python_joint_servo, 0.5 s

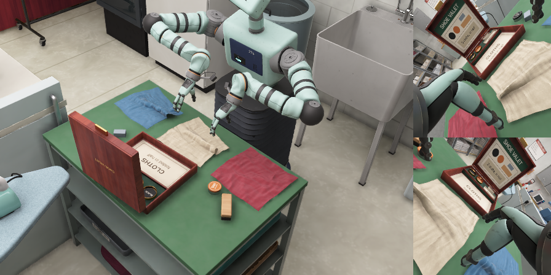R joints 108 47 -84 124 92 -103 136, 468 -32 925, 0 0 -100, 100 0 0, 81, tips 12 -11 103, 17 89 104, 4 90 105. L joints 77 70 -55 136 90 -108 116, 466 168 925, -1 0 -100, -100 0 1, 81, tips 12 11 103, 18 -90 104, 4 -90 105. Torso joints 171. Base. Camera 1519 1047 2100, -55 -50 -67, -70 72 4
right.servo_j([1.884, 0.828, -1.465, 2.165, 1.606, -1.794, 2.370])
right.gripper.move(0.081)
right.move_thumb(0.012, -0.011, 0.103)
right.move_index(0.017, 0.089, 0.104)
right.move_middle(0.004, 0.090, 0.105)
left.servo_j([1.346, 1.217, -0.957, 2.367, 1.577, -1.889, 2.026])
left.gripper.move(0.081)
left.move_thumb(0.012, 0.011, 0.103)
left.move_index(0.018, -0.090, 0.104)
left.move_middle(0.004, -0.090, 0.105)
torso.move(0.171)
base.move(0.000, 0.000, 0.000)

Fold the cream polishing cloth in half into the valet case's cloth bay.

right.servo_j([1.831, 0.797, -1.494, 2.115, 1.531, -1.781, 2.369])
right.gripper.move(0.080)
right.move_thumb(0.012, -0.007, 0.104)
right.move_index(0.018, 0.086, 0.105)
right.move_middle(0.004, 0.088, 0.105)
left.servo_j([1.277, 1.167, -0.969, 2.303, 1.450, -1.829, 1.948])
left.gripper.move(0.058)
left.move_thumb(0.012, -0.006, 0.105)
left.move_index(0.018, -0.073, 0.106)
left.move_middle(0.004, -0.077, 0.105)
